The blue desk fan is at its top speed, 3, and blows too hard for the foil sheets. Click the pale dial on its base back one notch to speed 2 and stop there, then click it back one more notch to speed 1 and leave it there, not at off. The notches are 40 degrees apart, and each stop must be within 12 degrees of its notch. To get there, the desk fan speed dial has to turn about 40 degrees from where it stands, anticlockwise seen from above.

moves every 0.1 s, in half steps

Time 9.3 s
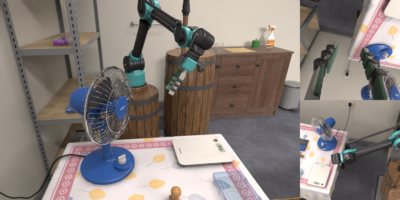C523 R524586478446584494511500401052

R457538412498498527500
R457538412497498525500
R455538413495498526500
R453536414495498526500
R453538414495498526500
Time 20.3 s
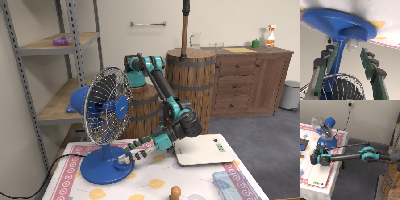C523 R480624411410541486516501401052

R471514494
R477508497
R487502498
R496498500
hold
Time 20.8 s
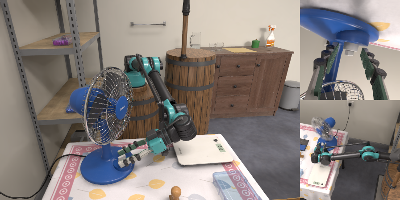C523 R476626410410541486516500401052

hold
hold
hold
hold
hold
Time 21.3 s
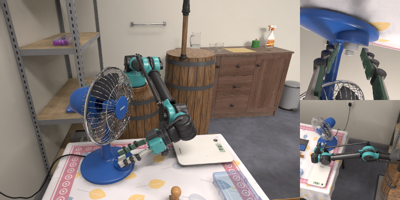C523 R476626410410541486516500401052

hold
hold
hold
hold
hold
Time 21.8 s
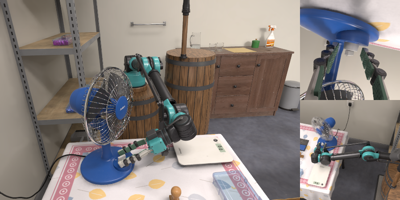C523 R476626410410541486516500401052

hold
hold
hold
R501496502500498500460
R501496502500498500460
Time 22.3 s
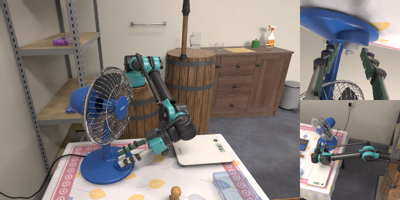C523 R476626410410541485517500401052

R501496502498500501460
R499498503
R499498503500500500500
R501498502500500500460
R501496502500500500465
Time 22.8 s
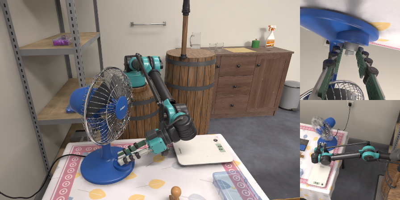C523 R476626410410540485516500401030

hold
R501496502500498500500
R501496502500490500500
R499496503500480500500
R499496503500472500500
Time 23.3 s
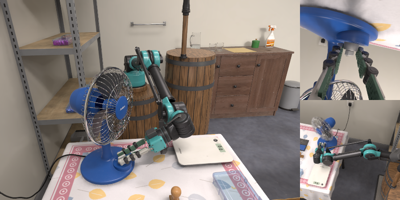C523 R476626411412540476527500404030

R500496504500466500500
R499496505500464500500
R499496505502464499500
R499496505502464499500
R499496505500464500500
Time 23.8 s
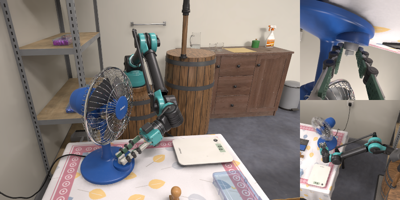C523 R475626411425540447558500419030

R499498505500466500500
R499496505502468499500
R499496505502472499500
R499496505500480500500
hold
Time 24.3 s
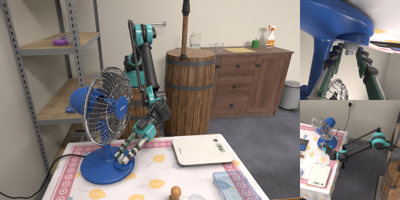C523 R475626411441540430577500436030

R499496505500498500500
hold
hold
hold
hold
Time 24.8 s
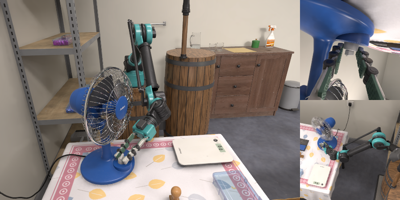C523 R475626411442540429578500437030

hold
hold
hold
hold
hold
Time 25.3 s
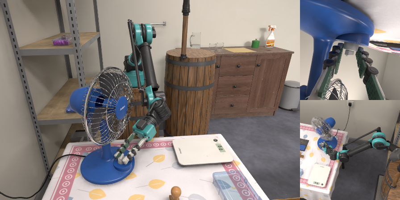C523 R475626411442540429578500437030

hold
hold
hold
hold
hold
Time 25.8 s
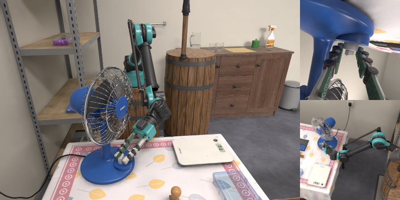C523 R475626411442540429578500437030

hold
hold
hold
hold
hold
